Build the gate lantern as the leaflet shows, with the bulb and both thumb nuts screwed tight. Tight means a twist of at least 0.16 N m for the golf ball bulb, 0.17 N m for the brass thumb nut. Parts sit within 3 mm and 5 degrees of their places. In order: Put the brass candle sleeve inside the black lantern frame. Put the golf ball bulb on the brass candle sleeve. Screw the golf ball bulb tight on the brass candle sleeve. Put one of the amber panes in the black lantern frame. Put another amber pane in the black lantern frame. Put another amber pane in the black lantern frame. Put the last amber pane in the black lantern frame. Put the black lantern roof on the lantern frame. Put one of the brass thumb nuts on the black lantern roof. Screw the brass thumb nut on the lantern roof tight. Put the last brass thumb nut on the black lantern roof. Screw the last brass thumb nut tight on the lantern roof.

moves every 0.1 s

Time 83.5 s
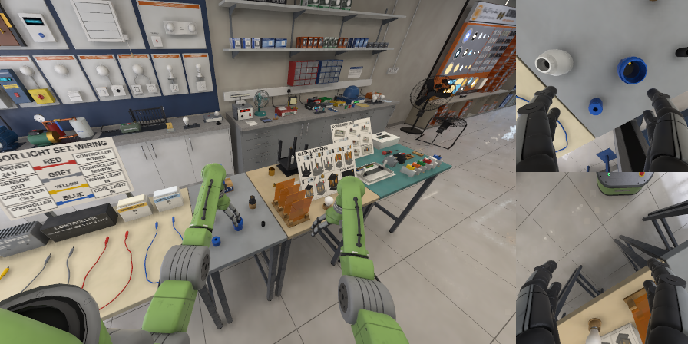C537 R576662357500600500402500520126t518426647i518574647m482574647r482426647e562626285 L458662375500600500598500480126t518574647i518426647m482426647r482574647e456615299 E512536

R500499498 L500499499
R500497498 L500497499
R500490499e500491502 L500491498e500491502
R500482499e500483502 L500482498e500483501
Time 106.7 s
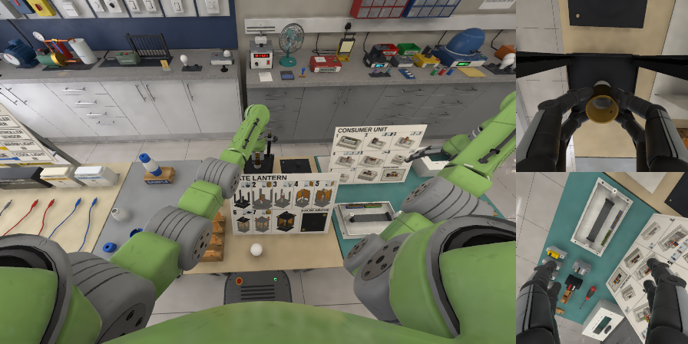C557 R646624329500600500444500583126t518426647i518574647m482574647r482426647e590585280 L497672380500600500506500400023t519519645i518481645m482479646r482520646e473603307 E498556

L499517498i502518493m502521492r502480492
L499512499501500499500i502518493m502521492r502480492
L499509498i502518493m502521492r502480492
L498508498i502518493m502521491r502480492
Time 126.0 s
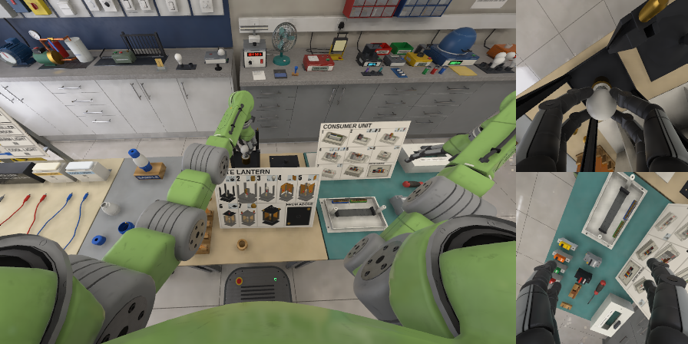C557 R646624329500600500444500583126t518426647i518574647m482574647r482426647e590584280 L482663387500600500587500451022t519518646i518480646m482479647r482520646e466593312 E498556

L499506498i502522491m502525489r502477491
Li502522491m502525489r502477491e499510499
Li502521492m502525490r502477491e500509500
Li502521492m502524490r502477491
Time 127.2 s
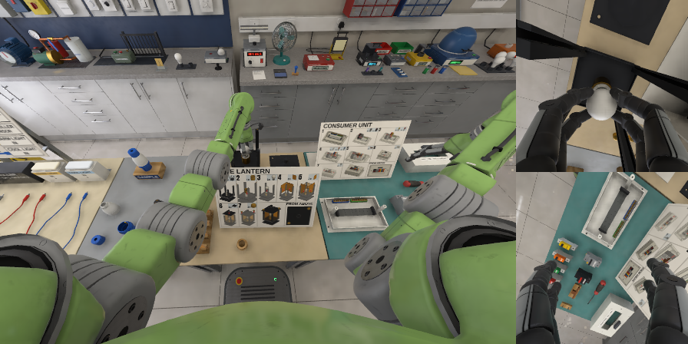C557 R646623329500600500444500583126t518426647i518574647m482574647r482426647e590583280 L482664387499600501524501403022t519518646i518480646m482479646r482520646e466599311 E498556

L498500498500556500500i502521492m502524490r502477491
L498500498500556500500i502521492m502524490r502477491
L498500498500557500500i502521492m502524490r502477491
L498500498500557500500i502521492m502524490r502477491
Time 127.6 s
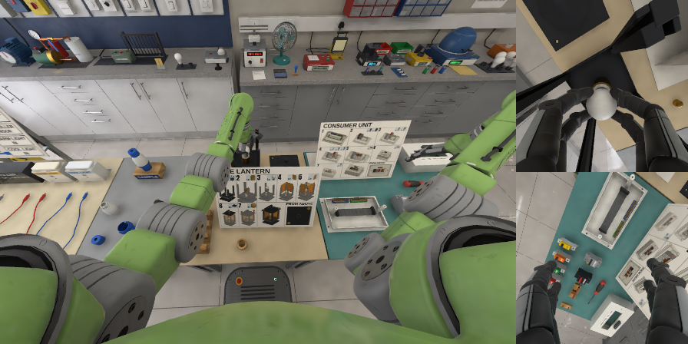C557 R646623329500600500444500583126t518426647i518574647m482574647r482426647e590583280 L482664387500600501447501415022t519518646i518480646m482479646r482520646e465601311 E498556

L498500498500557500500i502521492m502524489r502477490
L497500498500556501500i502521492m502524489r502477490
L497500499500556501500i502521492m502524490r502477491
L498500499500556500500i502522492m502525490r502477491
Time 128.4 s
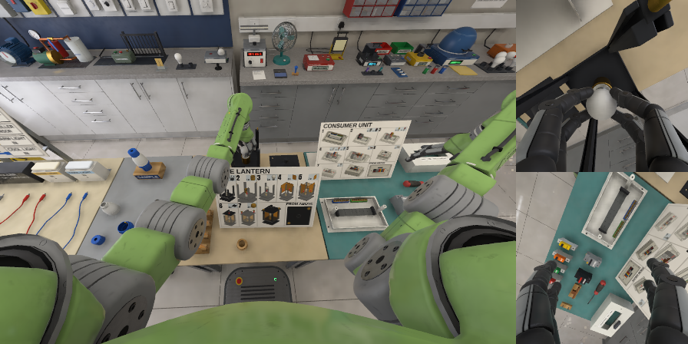C557 R646623329500600500444500583126t518426647i518574647m482574647r482426647e590583280 L482664387501600501418500557022t519518646i518480646m482479646r482520646e465604311 E498556

L498500500500556501500i502522492m502525490r502477491
L499500500501557500500i502522492m502525490r502477491
L499500499501557500500i502522492m502525490r502477491
L499500499501557500500i502522492m502525490r502477491
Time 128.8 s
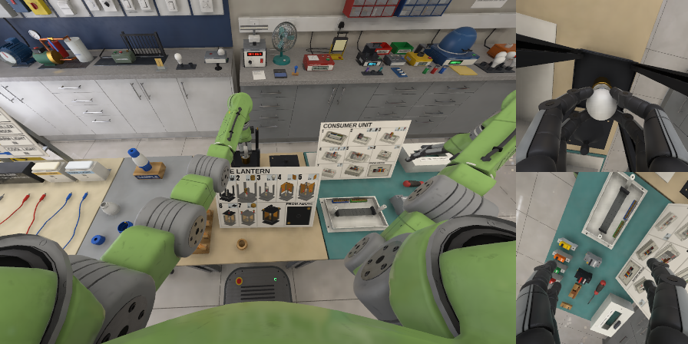C557 R646623329500600500444500583126t518426647i518574647m482574647r482426647e590583280 L482665387500600500485500599022t519518646i518480646m482479646r482520646e465604311 E498556

L499500500500556500500i502522492m502525490r502477491
L499500499500556500500i502522492m502525490r502477491
L499500499501544500500i502522492m502525490r502477491
L499500499501523500500i502522492m502525490r502477491
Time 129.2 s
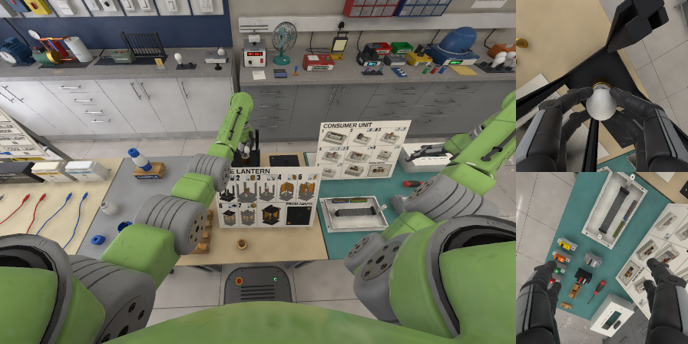C557 R646623329500600500444500583126t518426647i518574647m482574647r482426647e590583280 L482665388500600500557500582022t519518646i518480646m482479646r482520646e465604312 E498556

Li502522492m502525490r502477491
Li503522492m502525490r502477491
Li503522492m502525490r502477491
Lt499492497i501511497m501513496r501488496
L499500499500500499500t500501500i500501500m500501500r500499500
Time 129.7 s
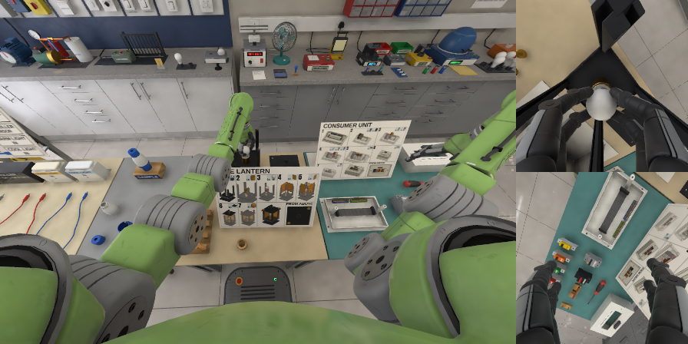C557 R646623329500600500444500583126t518426647i518574647m482574647r482426647e590583280 L482665388500600500562500579022t519518646i518480646m482478647r482520646e465604312 E498556

Li500499500m500499500r500501500
Lt500502500i500499500m500499500r500502500
Lt500502500i500498500m500498500r500502500
Lt500503500i500498500m500498500r500502500
Lt500509500i500492500m500492500r500508500
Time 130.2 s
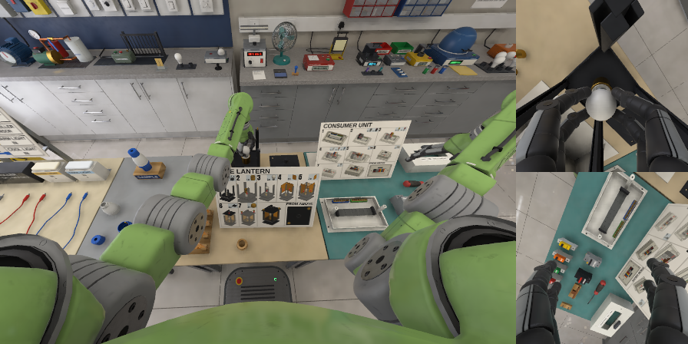C557 R646623329500600500444500583126t518426647i518574647m482574647r482426647e590583280 L482665388500600500562500579029t519521647i518477647m482475647r482523647e465603312 E498556

Li500491500m500492500
Li500494500m500493499r500505500
Li500498500m500499500
L498499497500487500500i500501500m500502500
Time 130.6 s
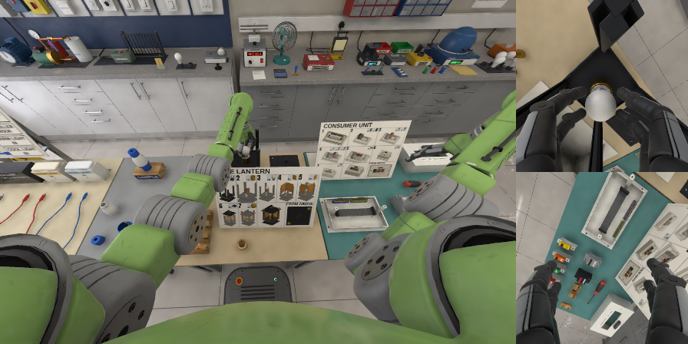C557 R646623329500600500444500583126t518426647i518574647m482574647r482426647e590583280 L482665388501600500562500579044t519529647i518469647m482468646r482530647e465604311 E498556

L498499497500464500500
L498499497500448500500
L498499498500442500500
L499499498500441500500
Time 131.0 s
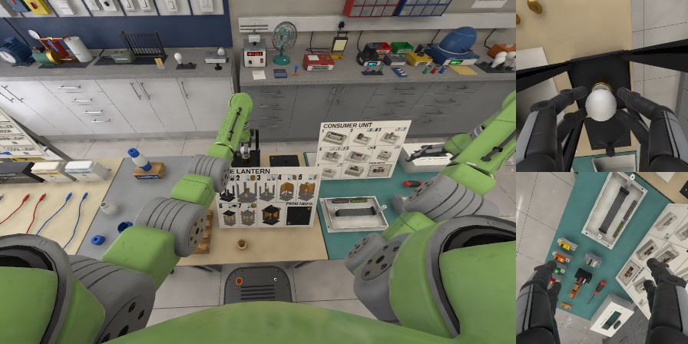C557 R646623329500600500444500583126t518426647i518574647m482574647r482426647e590583280 L482665387500600500503500600043t519529647i518470647m482470647r482530647e465603311 E498556

L499499497500440500500
L499499497500440500500
L499499497500441500500
L499500497500441500500
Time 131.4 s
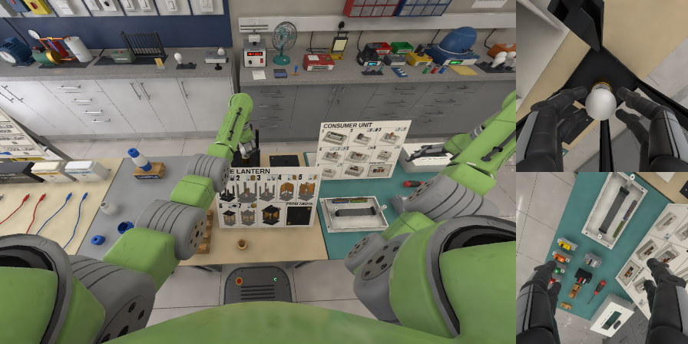C557 R646623329500600500444500583126t518426647i518574647m482574647r482426647e590583280 L482665387500600500426500567043t519529647i518470647m482470647r482530647e465602311 E498556

L499499498500441500500
L499499498500441500500
L500499498500441499500
L500500498500440499500
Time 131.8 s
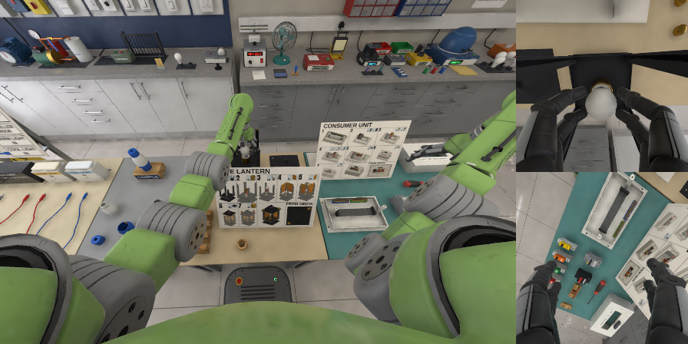C557 R646623329500600500444500583126t518426647i518574647m482574647r482426647e590583280 L482665387500600500401500489043t519529647i518470647m482470647r482530647e465600311 E498556

L499499498500441500500
L499499498500441500500
L499499498500441500500
L499499498500441500500
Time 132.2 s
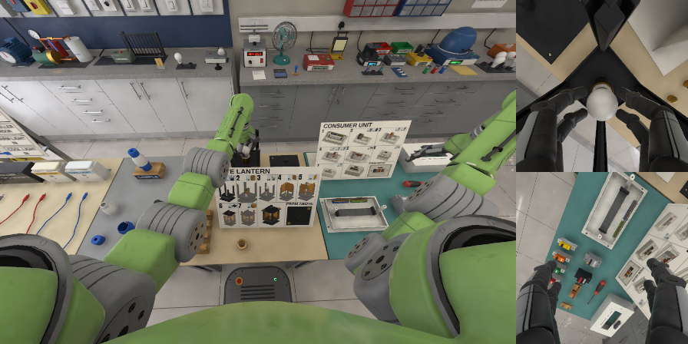C557 R646623329500600500444500583126t518426647i518574647m482574647r482426647e590583280 L482665387500600500443500418043t519529647i518470647m482470647r482530647e466596311 E498556

L499499498500441500500
L499499498500441499500
L498499498501440499500
L498498499501440500500
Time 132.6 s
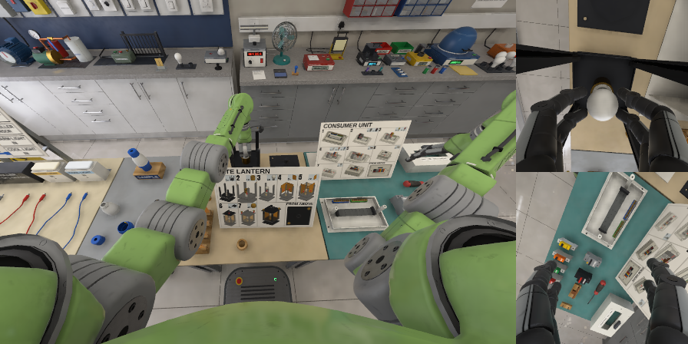C557 R646623329500600500444500583126t518426647i518574647m482574647r482426647e590583280 L482665387500600500524500403043t519529647i518470647m482470647r482530647e465591312 E498556

L499499498500441500500
L499499498500441500500
L499500497500441500500
L499498498500441500500
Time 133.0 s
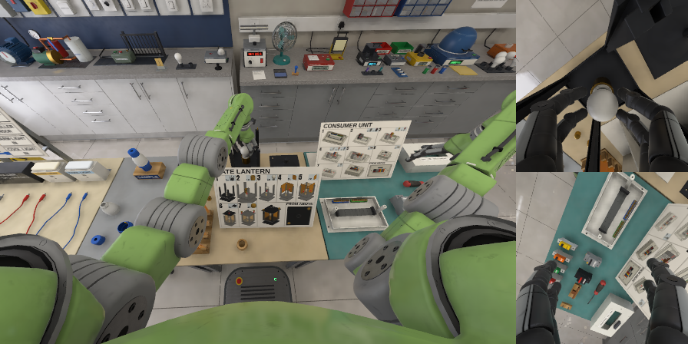C557 R646623329500600500444500583126t518426647i518574647m482574647r482426647e590583280 L482665387500600500589500454043t519529647i518470647m482470647r482530647e466586313 E498556

L499499498500441500500
L498499498500453500500
L498499498501476500500
hold
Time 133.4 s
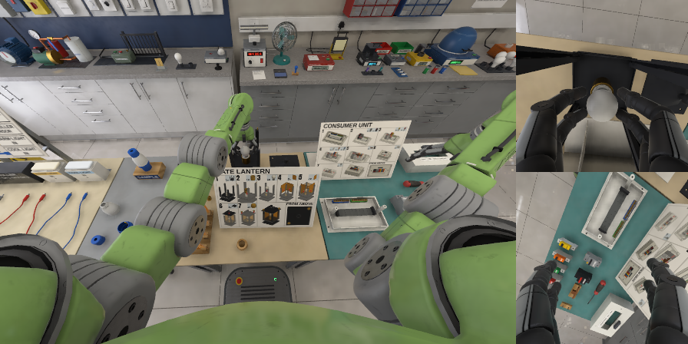C557 R646623329500600500444500583126t518426647i518574647m482574647r482426647e590583280 L482665387500600500599500516043t519529647i518470647m482470647r482530647e466586313 E498556

L499499497500500500500
hold
hold
L499500497t500495500i500506500m500506500r500494500e500505499
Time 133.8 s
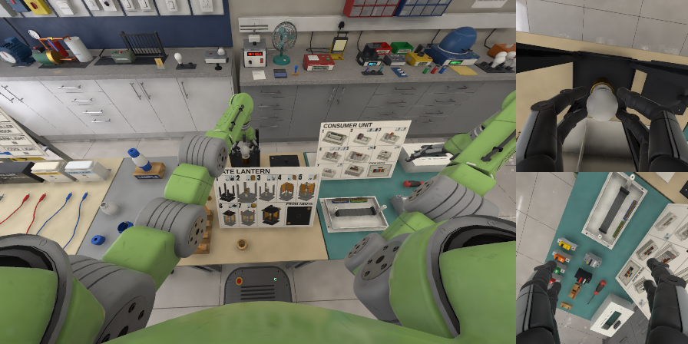C557 R646623329500600500444500583126t518426647i518574647m482574647r482426647e590583280 L482665387500600500599500516043t519529647i518470647m482470647r482530647e466586313 E498556

Re501500502 L499500497500501500500t500489500i500511500m500512500r500488500e500509499
L499500497500502500500t500488500i500512500m500512500r500488500
Lt500497499i500504499m500504499r500496499
L499499498500502500500t500494497i500511496m500511496r500488495
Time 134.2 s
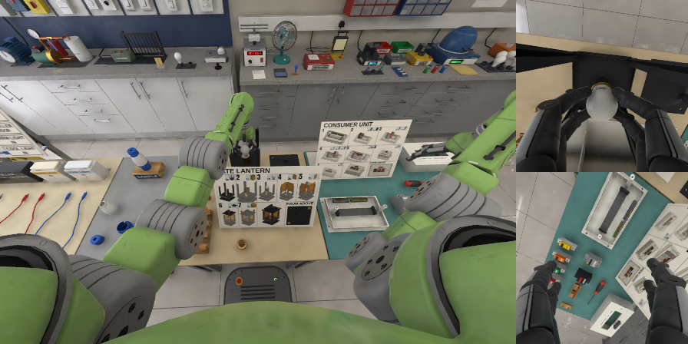C557 R646622329500600500444500583126t518426647i518574647m482574647r482426647e590582280 L482664387500600500599500514028t519521647i518477647m482478648r482523648e466588312 E498556

L499499498500506500500t499488494i500520491m500520491r500479491
L499499498500525499500t499485494i500523491m500522491r500477490
L499498498500545499500
L499497498501556500500t500487495i500521492
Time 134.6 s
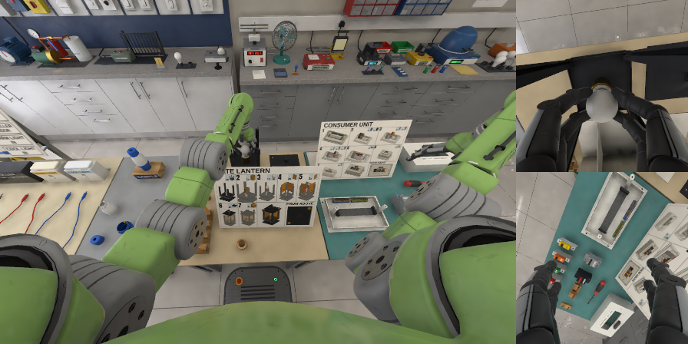C557 R646622329500600500444500583126t518426647i518574647m482574647r482426647e590582279 L482665387500600500600500491025t519520645i518479646m482480646r482521646e466589312 E498556

L499497498501559500500
L499497498500559500500
L499497498500559500500
L499497498500559500500
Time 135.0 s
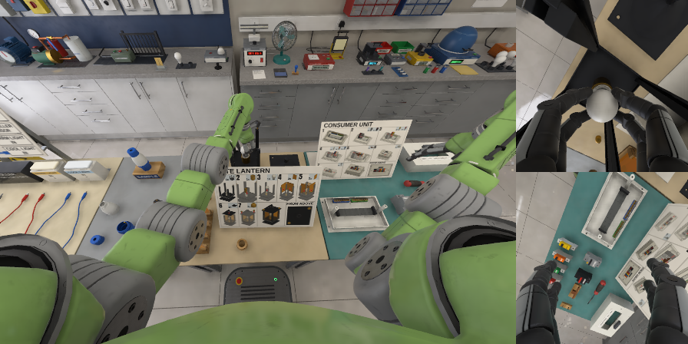C557 R646622329500600500444500583126t518426647i518574647m482574647r482426647e590582279 L482665387500600500551500414025t519520645i518479646m482480646r482521646e466593311 E498556

L499497498500559500500
L499497498500559500500
L499497498500559500500
L498497498500559500500
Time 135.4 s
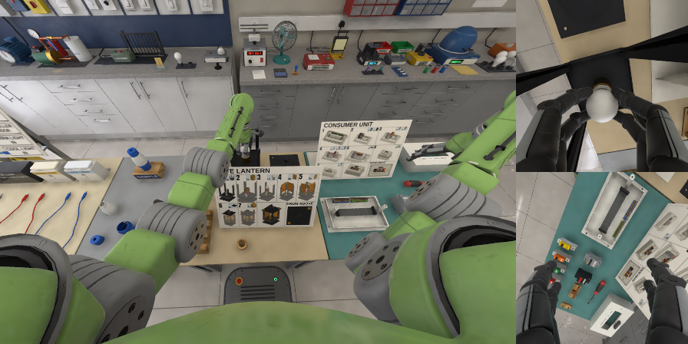C557 R646622329500600500444500583126t518426647i518574647m482574647r482426647e590582279 L482665387500600500469500405025t519520645i518479646m482480646r482521646e466596311 E498556

L498497498500559500500
L498497498500559500500
L499497498500559500500
L499497498500559500500
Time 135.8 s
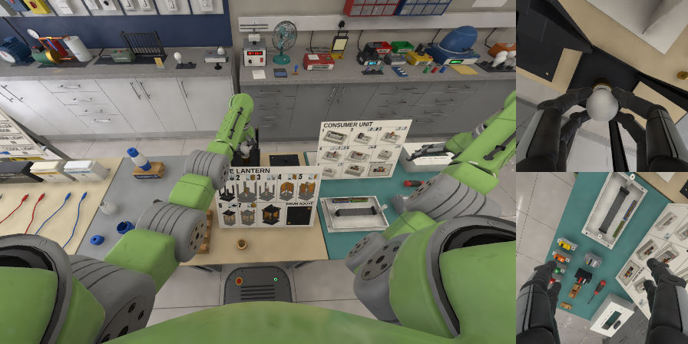C557 R646622329500600500444500583126t518426647i518574647m482574647r482426647e590582279 L482665387500600500408500460025t519520645i518479646m482480646r482521646e465599311 E498556

L498497498500559500500
L498497498501559500500
L499497498501559500500
L499497498500559500500
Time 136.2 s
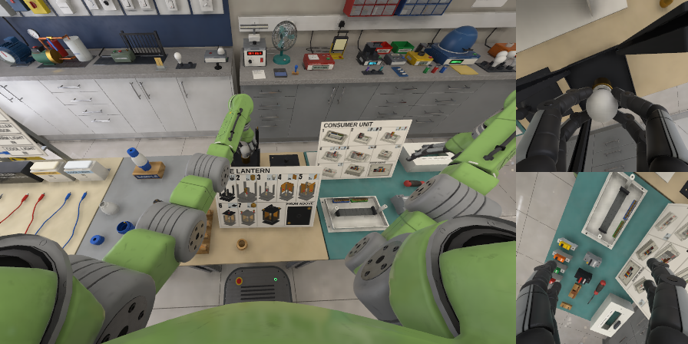C557 R646622329500600500444500583126t518426647i518574647m482574647r482426647e590582280 L482666387500600500409500542025t519520645i518479646m482480646r482521646e465602310 E498556

L499497498500559500500
L499497498500559500500
L499497498501559500500
L499497498501559500500
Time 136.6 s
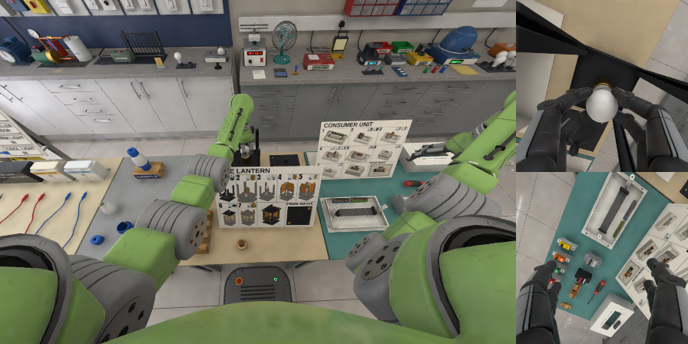C557 R646622329500600500444500583126t518426647i518574647m482574647r482426647e590582279 L482666387500600500471500596025t519520645i518479646m482480646r482521646e466603310 E498556

L499497498500559500500
L499497498500559500500
L499497498500555500500
L499497498501536500500
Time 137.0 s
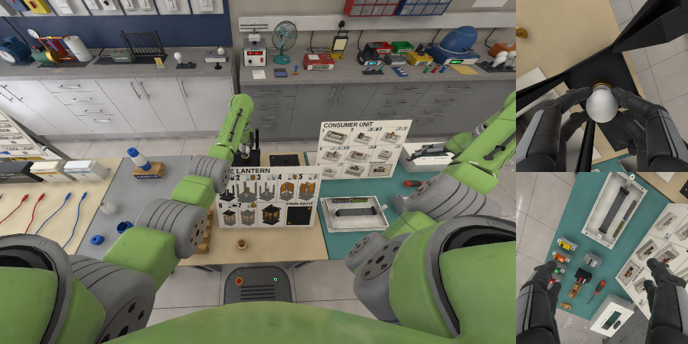C557 R646622329500600500444500583126t518426647i518574647m482574647r482426647e590582279 L482666387500600500551500586025t519520645i518479646m482480646r482521646e466604310 E498556

hold
hold
L499496498500500500500
hold
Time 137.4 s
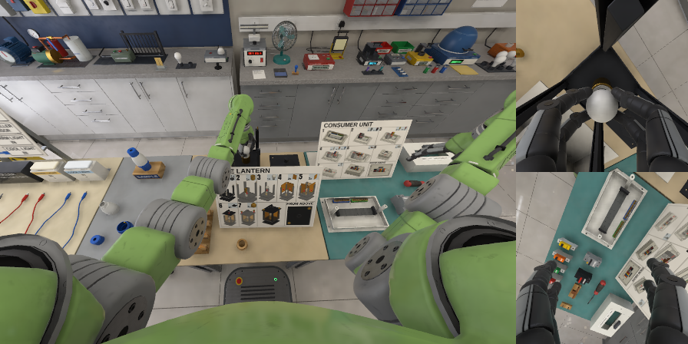C557 R646622329500600500444500583126t518426647i518574647m482574647r482426647e590582279 L482666387500600500561500579025t519520645i518479646m482480646r482521646e466604310 E498556

Lt499491497i500516494m500515495r500483494
Lt500497499i500506498m500505498r500494498
Lt500501500i500499500m500499500r500501500
Lt500501500i500499500m500499500r500501500
Lt500502500i500499500m500499500r500502500
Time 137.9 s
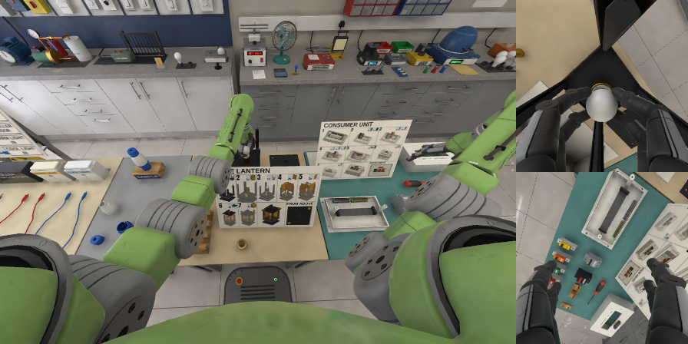C557 R646622329500600500444500583126t518426647i518574647m482574647r482426647e590582279 L482665387500600501561500579029t519521646i518477646m482477646r482523646e466604310 E498556

Lt500502500i500499500m500499500r500502500
Lt500506500i500495500m500495500r500505500
Li500494500m500494500r500505500
Lt499505501i500495500m500494500
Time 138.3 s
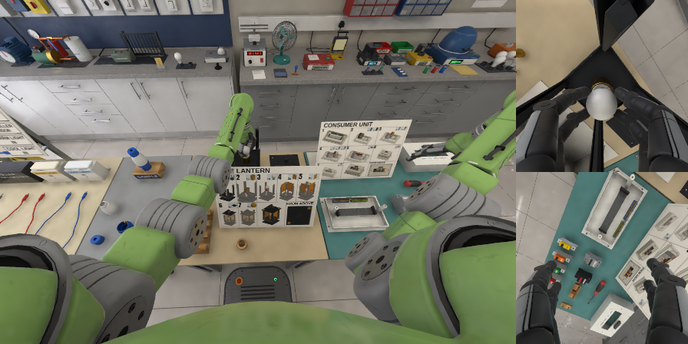C557 R646622329500600500444500583126t518426647i518574647m482574647r482426647e590582280 L482665387500600501561500579038t519527646i518473646m482473646r482527646e466604311 E498556

Li500498500m500497500
L498500498500496499500
L498500497500477499500t500501500
L499499497500455500500
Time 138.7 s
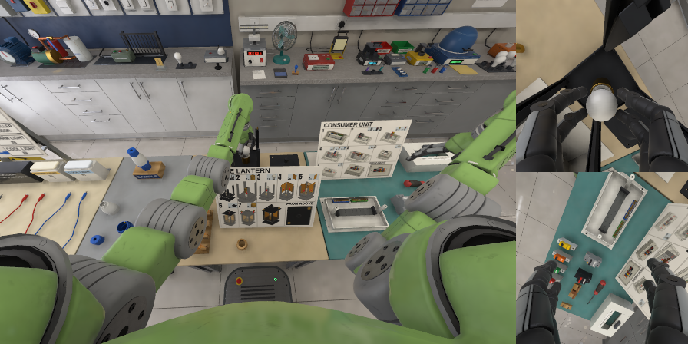C557 R646622329500600500444500583126t518426647i518574647m482574647r482426647e590582280 L482665387500600500557499582042t518529647i518471646m482471646r482529646e465604310 E498556

L499499498500443500500
L499499498500441500500
L499499498500441500500
L499499498500441500500
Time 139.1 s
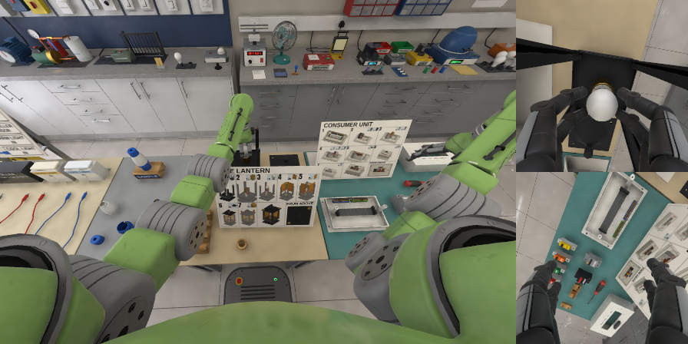C557 R646622329500600500444500583126t518426647i518574647m482574647r482426647e590582280 L482665387500600500481500598043t518530646i518471646m482471646r482529646e466602311 E498556

L499499498500440499500
L499499498500441499500
L498499498500441500500
L498499498500441500500e501494503
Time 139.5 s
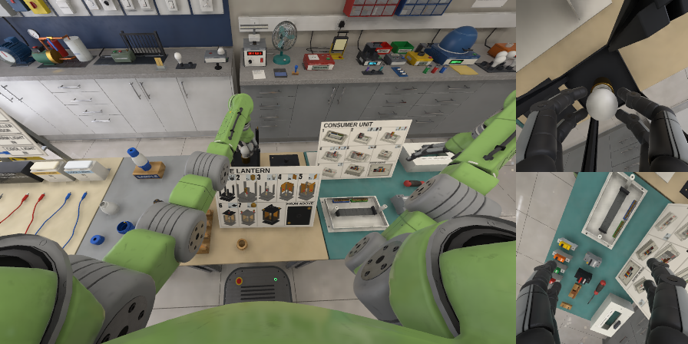C557 R646622329500600500444500583126t518426647i518574647m482574647r482426647e590582280 L482665387500600500409500541043t519530646i518471646m482471646r482529646e465599311 E498556

L499499498500440500500
L499499498500441499500
L499498498500441499500
L499499498500441500500
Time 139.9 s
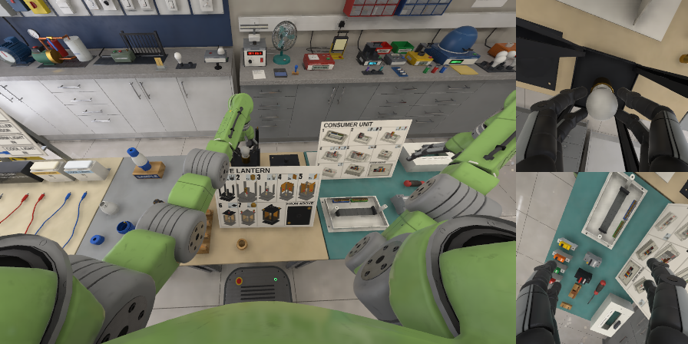C557 R646622329500600500444500583126t518426647i518574647m482574647r482426647e590582280 L482665387500600500409500458043t519530646i518471646m482471646r482529646e465597311 E498556

L499499498500440500500
L499498498500441500500
L498499497500441500500
L499499498500441500500
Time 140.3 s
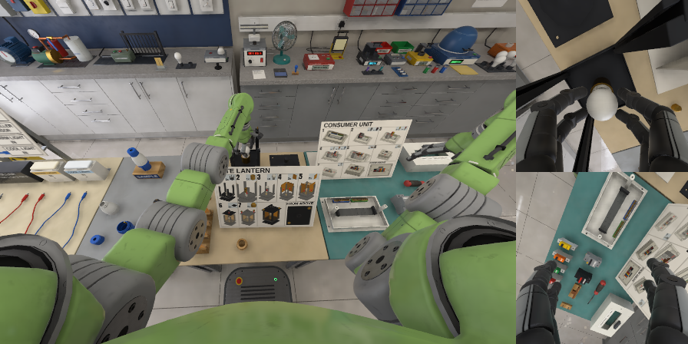C557 R646622329500600500444500583126t518426647i518574647m482574647r482426647e590582280 L482665387500600500471500404043t519530646i518471646m482471646r482529646e466592312 E498556

L499499498500441499500
L499498498501441500500
L498499498501440500500
L499499498500441500500
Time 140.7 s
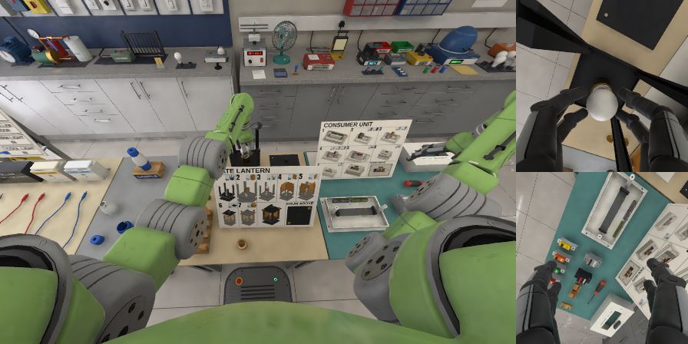C557 R646622329500600500444500583126t518426647i518574647m482574647r482426647e590582280 L482665387500600500544500410043t519530646i518471646m482471646r482529646e466587312 E498556

L499499498500441499500
L499499498500441500500
L498500497500441500500
L499498498500445500500
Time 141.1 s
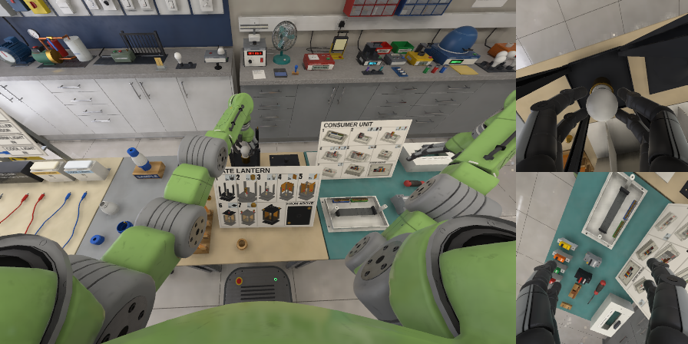C557 R646622329500600500444500583126t518426647i518574647m482574647r482426647e590582280 L482665387500600500599500484043t519530646i518471646m482471646r482529646e466586312 E498556

L499499498500464500500
Le499528496
Le499529495
L499499497500500500500
hold
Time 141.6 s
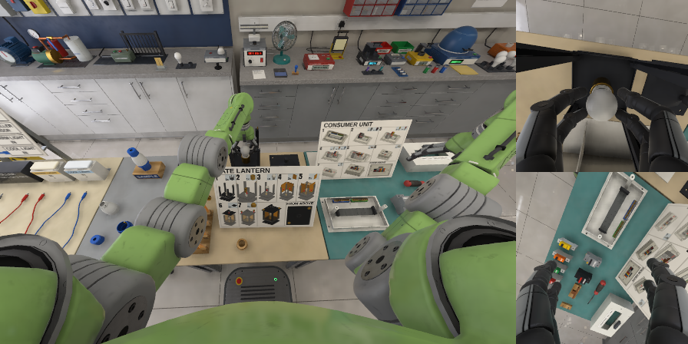C557 R646622329500600500444500583126t518426647i518574647m482574647r482426647e590582280 L482665387500600500599500516043t519530646i518471646m482471646r482529646e466586313 E498556

Le499529495
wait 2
L498498498
L498497497
Le498530494
Le499529495
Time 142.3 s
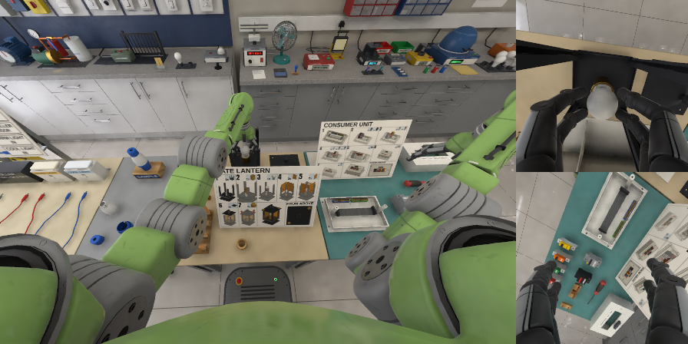C557 R646622329500600500444500583126t518426647i518574647m482574647r482426647e590582280 L482665387500600500599500516043t519530646i518471646m482471646r482529646e466586312 E498556

hold
hold
L499500499t500496500i500504500m500504500r500496500e500505499
L499501499501501500500t500490500i500510500m500510500r500491500
L499502498500502500500t500488500i500512500m500512500r500489500
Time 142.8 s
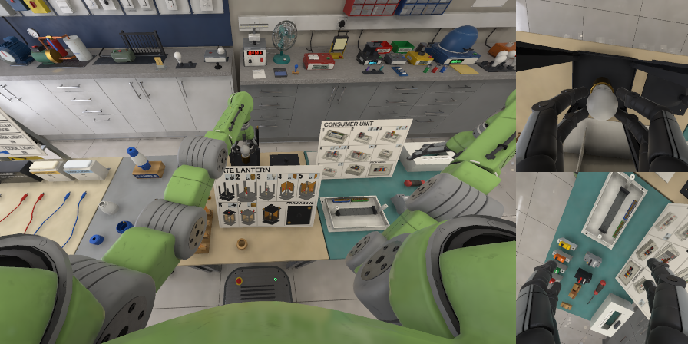C557 R646621329500600500444500583126t518426647i518574647m482574647r482426647e590581280 L482664387500600500599500516036t518526646i518474646m482474646r482526646e466587312 E498556

L499499498500502500500t500497500i500502500m500502500r500499500
L498499498500502500500t500496498i500508497m500509497r500491497
L498500498500505500500t500490495i500517493m500518493r500482493
L499500498500523500500t500488495i500518493m500519493r500480493
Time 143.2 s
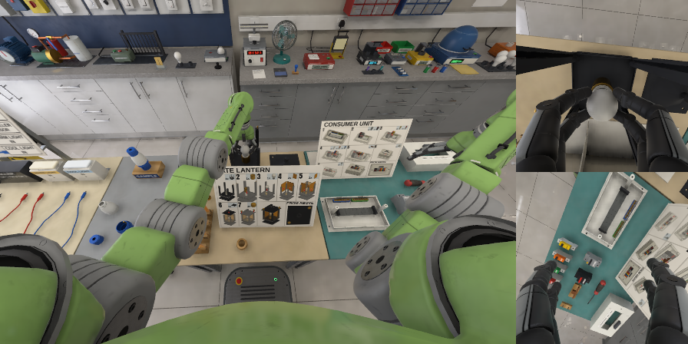C557 R646621329500600500444500583126t518426647i518574647m482574647r482426647e590581280 L482664387500600500599500511028t519522646i518478646m482478646r482523646e466587312 E498556

L499499498500544499500
L499498498500555499500t499489496i500517494m500518493r500480493
L498498498501556500500t499488496i500519493m500520492r500479492
L499499498501556500500
